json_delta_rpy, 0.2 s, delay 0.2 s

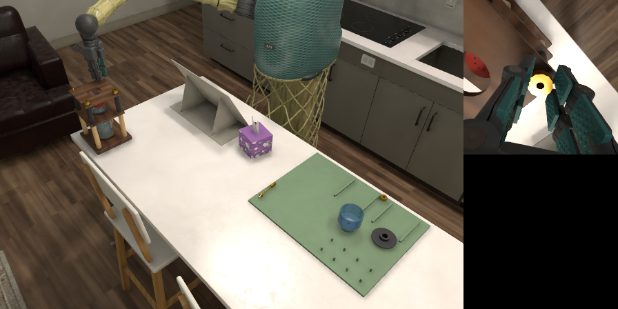R 846 -493 296, 0 1 -100, -96 -29 0, 25. Base. Camera 1775 903 1250, -60 -43 -67, -59 81 1

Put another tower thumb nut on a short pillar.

{"arm": {"position": {"x": -0.5, "y": 0.2, "z": -0.1}, "rotation": {"roll": 0.0, "pitch": -0.2, "yaw": -22.9}, "grip": 0.00}}
